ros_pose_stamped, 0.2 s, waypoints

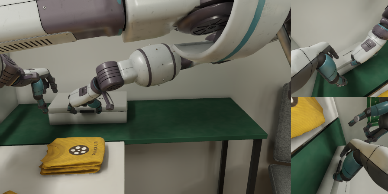R 702 257 75, 61 -27 -75, 40 92 0, 49, tips 20 11 153, 21 105 155, 9 55 84. L 692 391 155, 24 -32 -92, -80 48 -37, 60, tips 21 -3 154, 21 -113 155, 9 -54 93. Base. Camera -345 500 519, 84 -41 -35, -44 -90 -1
right_pose: {position: {x: 0.7021, y: 0.2573, z: 0.0749}, orientation: {x: 0.192, y: 0.915, z: -0.075, w: 0.348}}
right_gripper: {position: 0.0491}
right_thumb: {thumb_x: 0.0202, thumb_y: 0.0110, thumb_z: 0.1532}
right_index: {index_x: 0.0210, index_y: 0.1055, index_z: 0.1548}
right_middle: {middle_x: 0.0089, middle_y: 0.0555, middle_z: 0.0841}
left_pose: {position: {x: 0.6916, y: 0.3909, z: 0.1551}, orientation: {x: -0.471, y: 0.858, z: -0.201, w: 0.027}}
left_gripper: {position: 0.0599}
left_thumb: {thumb_x: 0.0211, thumb_y: -0.0032, thumb_z: 0.1537}
left_index: {index_x: 0.0211, index_y: -0.1130, index_z: 0.1550}
left_middle: {middle_x: 0.0088, middle_y: -0.0540, middle_z: 0.0928}
base: {forward: 0.0000, left: 0.0000, turn_left: 0.000}

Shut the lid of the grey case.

right_pose: {position: {x: 0.6844, y: 0.2555, z: 0.0904}, orientation: {x: 0.211, y: 0.913, z: -0.078, w: 0.340}}
right_gripper: {position: 0.0621}
right_thumb: {thumb_x: 0.0211, thumb_y: 0.0005, thumb_z: 0.1532}
right_index: {index_x: 0.0210, index_y: 0.1153, index_z: 0.1548}
right_middle: {middle_x: 0.0089, middle_y: 0.0549, middle_z: 0.0904}
left_pose: {position: {x: 0.6915, y: 0.3909, z: 0.1550}, orientation: {x: -0.471, y: 0.858, z: -0.201, w: 0.027}}
left_gripper: {position: 0.0738}
left_thumb: {thumb_x: 0.0211, thumb_y: 0.0078, thumb_z: 0.1532}
left_index: {index_x: 0.0211, index_y: -0.1222, index_z: 0.1550}
left_middle: {middle_x: 0.0088, middle_y: -0.0543, middle_z: 0.0924}
base: {forward: -0.0001, left: 0.0001, turn_left: 0.000}
